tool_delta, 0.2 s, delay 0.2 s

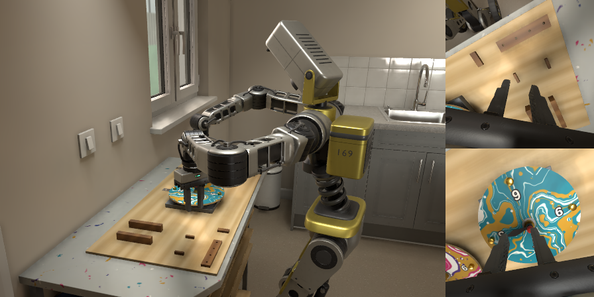R -82 530 1335, 0 100 0, -43 0 -90, 36. L -83 509 1020, 0 100 0, -82 0 -58, 33. Base. Camera 651, 0 30 95, 100 -1 0

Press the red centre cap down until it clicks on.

R521443450501500562544 L500500500 B500500500
